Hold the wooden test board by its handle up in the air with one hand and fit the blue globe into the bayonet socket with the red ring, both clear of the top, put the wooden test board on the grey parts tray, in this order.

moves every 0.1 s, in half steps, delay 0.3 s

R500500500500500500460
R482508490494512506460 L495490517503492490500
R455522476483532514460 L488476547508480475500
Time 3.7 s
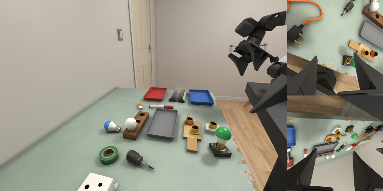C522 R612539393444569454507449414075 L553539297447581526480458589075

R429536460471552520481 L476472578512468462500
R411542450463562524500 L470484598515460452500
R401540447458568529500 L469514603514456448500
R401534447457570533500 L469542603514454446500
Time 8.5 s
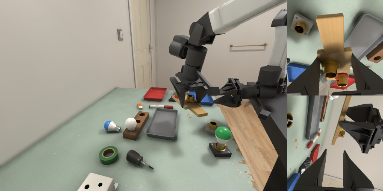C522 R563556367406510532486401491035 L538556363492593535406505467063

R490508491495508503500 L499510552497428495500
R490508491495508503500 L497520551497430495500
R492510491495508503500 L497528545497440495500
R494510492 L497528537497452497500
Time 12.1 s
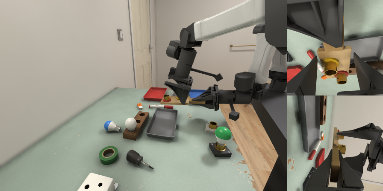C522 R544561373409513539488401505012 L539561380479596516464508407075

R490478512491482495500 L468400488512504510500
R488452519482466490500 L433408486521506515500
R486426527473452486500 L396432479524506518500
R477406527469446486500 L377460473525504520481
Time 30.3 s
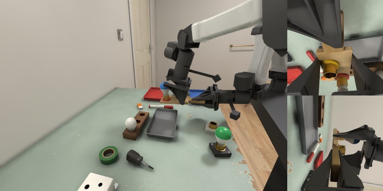C522 R544560372407510535491401505012 L537563379481597517464509407063

R495482496 L501514498
hold
hold
hold
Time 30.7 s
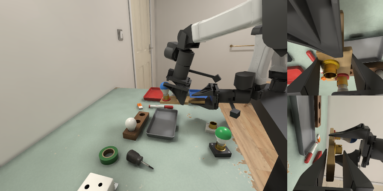C522 R543558372407508535494400507034 L537563379481597517464509407063

R532486485497500503500
R568486475498500501500
R596492473502500494500
R597490490507500490500 L499512498498504501500
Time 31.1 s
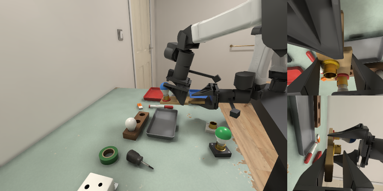C522 R543558372407508535494400507034 L537563379481597517464509407063

R579488535512498481500 L489516497499520502500
R560486579517496472500 L477522493501540502500
R547486606519496464500 L468524495505556504500
R543490620522498461500 L459522492506566506500
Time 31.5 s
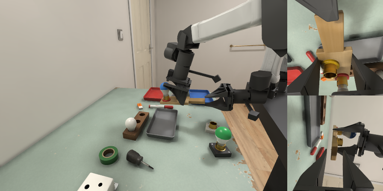C522 R559558369407512535488401503034 L537563379481597517462509408063

R546496625523498459500 L454520494508570509500
R548500623523496459500 L453518496510572509500
R544492622522496461500 L454516499510572509500
R540486617522496463500 L454514501512572510500
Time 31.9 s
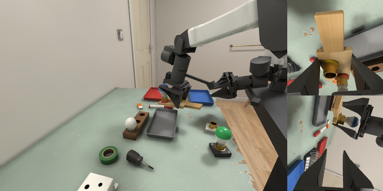C522 R567555387410527535468406491034 L532567377486596525431509428063

R535488598518496468500 L451514502512572510500
R525488575512496474500 L452512500510570509500
R512486543506498487500 L454512499509570511500
R502486520 L459510496510568509500
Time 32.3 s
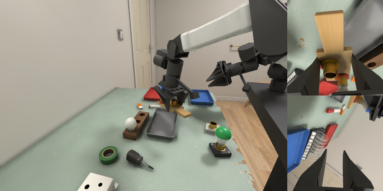C522 R574553410418542539447418477034 L525571375496594533406507467063

L465510498508558507500
L471508500507546504500
L483504501506526502500
L491498503504512501500
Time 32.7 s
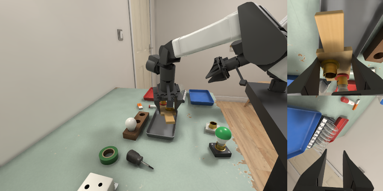C522 R577552417421548539441424473034 L518574374506593536401502511063

L496496505
hold
L495502503
L498528501
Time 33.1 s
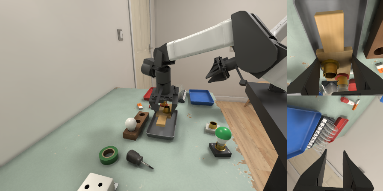C522 R577552417421548539441424473034 L515575373510593536404500527063

L501556498501500498500
L501566496
L501554498
L498538501
